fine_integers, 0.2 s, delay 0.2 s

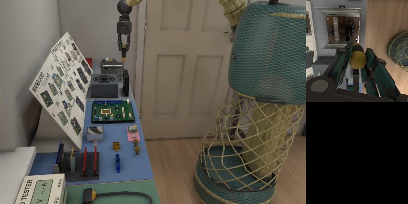R 801 -210 216, 0 0 -100, -98 19 0, 28. Base. Camera 808 1332 638, -12 -88 -45, -99 10 7
80106,-20961,21573,19931,-24231,-21,2841,0,0,0

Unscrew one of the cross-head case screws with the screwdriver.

79968,-20738,21767,7493,-30448,131,0,10,2,5
